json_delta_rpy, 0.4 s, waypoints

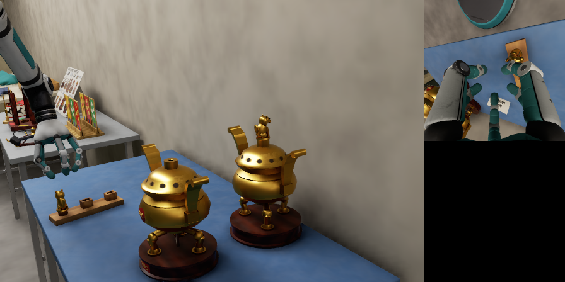R 231 479 159, 21 -33 -92, 66 74 -12, 53, tips 0 -35 147, 33 -11 147, 21 28 146, -21 28 147, -33 -11 146. Base. Camera 590 -801 587, 6 96 -28, 100 -8 -6

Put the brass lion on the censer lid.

{"arm": {"position": {"x": -34.9, "y": 40.3, "z": -34.6}, "rotation": {"roll": -3.8, "pitch": -2.8, "yaw": 3.3}, "index": {"index_x": 0.0, "index_y": -0.1, "index_z": -0.1}, "middle": {"middle_x": 0.0, "middle_y": 0.1, "middle_z": 0.0}, "ring": {"ring_x": -0.1, "ring_y": 0.4, "ring_z": -0.2}, "little": {"little_x": 0.6, "little_y": 0.5, "little_z": 0.4}}, "base": {"forward": -0.1, "left": 0.1, "turn_left": 0.0}}
